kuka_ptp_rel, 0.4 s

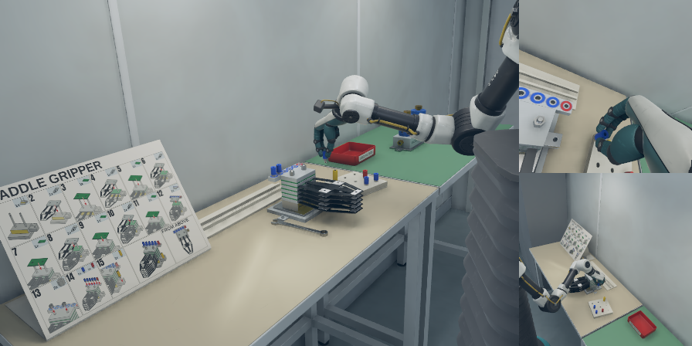R joints 10 31 100 0 -85 52, 461 -470 989, 2 -3 -100, 63 -77 4, 5, tips 16 37 124, 24 57 125, 7 57 125, -10 42 56, -22 42 51. Torso joints 463. Base. Camera 383 853 1394, 20 -92 -33, -98 -19 -7

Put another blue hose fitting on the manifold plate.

PTP_REL {A1 14.21, A2 -13.36, A3 -9.46, A4 -8.83, A5 0.40, A6 -13.60}
GRIP(0.0)
SET_middle({middle_x -0.1, middle_y -1.4, middle_z -1.0})
